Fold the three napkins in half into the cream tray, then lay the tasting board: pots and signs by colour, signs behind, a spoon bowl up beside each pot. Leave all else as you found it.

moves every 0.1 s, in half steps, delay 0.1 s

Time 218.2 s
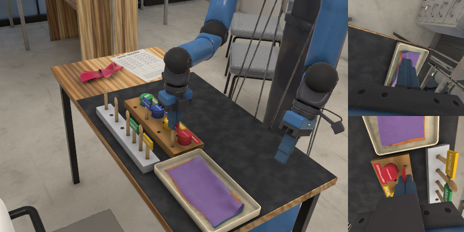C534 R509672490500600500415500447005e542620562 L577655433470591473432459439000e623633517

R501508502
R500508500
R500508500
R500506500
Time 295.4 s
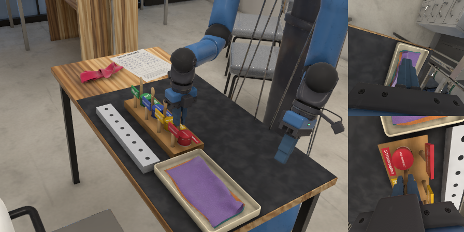C534 R514679505500600500416500446011e548628576 L577655433470591473432459439000e623633517

R500506500
R500508500
R500508500
R500506500
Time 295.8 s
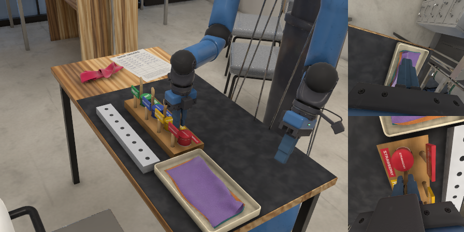C534 R514681505500600500416500446011e548628577 L577655433470591473432459439000e623633517

hold
R500500500
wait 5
R500500500500500500516
hold
hold
hold
hold
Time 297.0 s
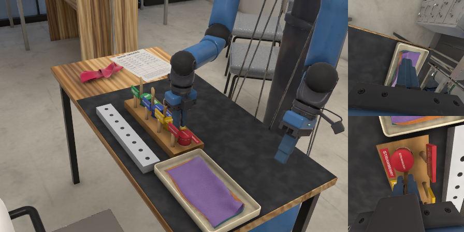C534 R514681505500600500416500446016e548628576 L577655433470591473432459439000e623633517

hold
hold
hold
hold
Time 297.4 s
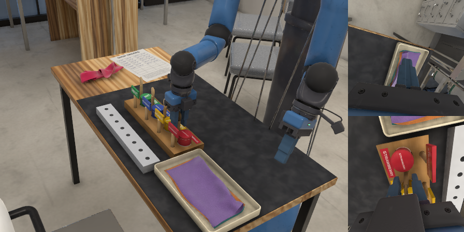C534 R514681505500600500416500446027e548628576 L577655433470591473432459439000e623633517

R501496502
R501494502
R500488500
R500482500500502500500
R500476500
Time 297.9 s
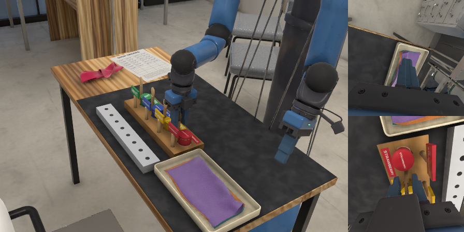C534 R514680505500600500416500446027e548628577 L577655433470591473432459439000e623633517

R500472500
R500470500
R500468500 L500500500500500500514
R500466500
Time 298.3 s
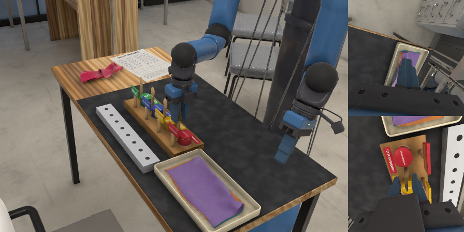C534 R514674505500600500415500447027e548628576 L577655433470591473432459439000e623633517

R500464500498500501503 L500498500500500500530
R500466500
R500466503498500504515 L500500500500500500540
R502468509495500509500 L500500500500500500529
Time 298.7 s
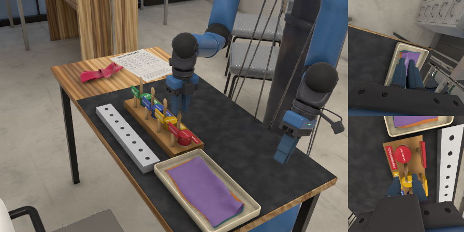C534 R514666505499600499415499447027e548627575 L577655433470591473432459439016e623633517

R508470519491500515528 L501500502500500500529
R511474530489500519500 L501498502
R513476538486500521513 L501498502500500500511
R511478543486500521500
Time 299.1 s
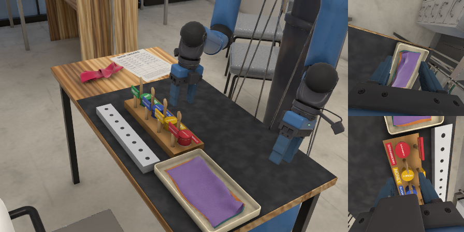C534 R515659509489599493416487448055e551630581 L577655433470591473432460439060e623633517

R509480544489500519510 L500500500500500500509
R509482549489500519500
R508484555489500519510 L500500500500500500509
R506484562489500519500
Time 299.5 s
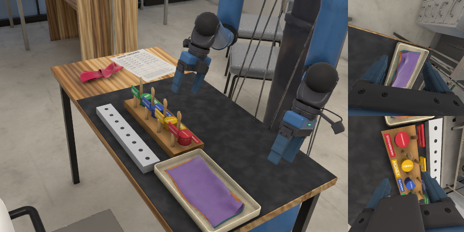C534 R517655519474595483419469450075e558633596 L578655433470591473432460439078e623633517

R505486565489500519506 L500498500500500500505
R505490557491500515500
R502494547493500511500
R499496531495500509500
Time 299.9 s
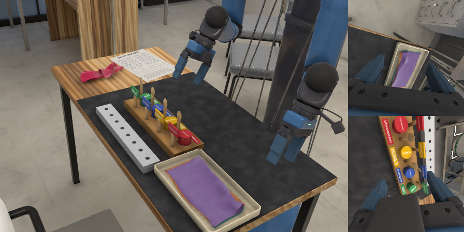C534 R518652532462589476424455453091e565633615 L578655433470591473432460439092e623633516

R499498518
R502500509 L500500500
hold
hold
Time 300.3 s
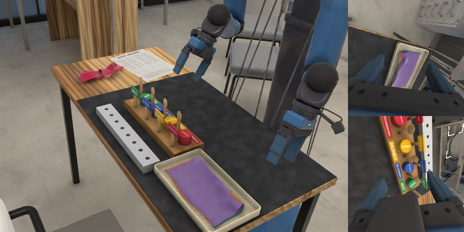C534 R518651537458587473426450454091e568631622 L577655433470591473432460439092e623633517

hold
hold
hold
hold
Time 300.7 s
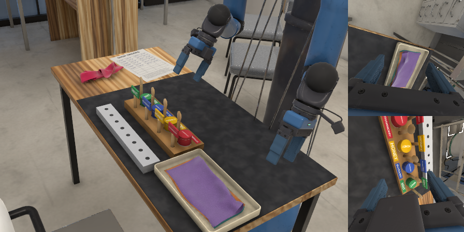C534 R519651537458587474426450454091e568631622 L577655433470591473432460439092e623633517

hold
hold
hold
hold
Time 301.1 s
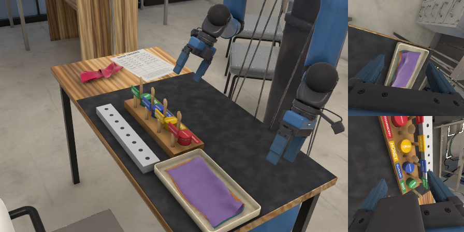C534 R519651537458587474426450454091e568631622 L577655433470591473432460439092e623633517

done
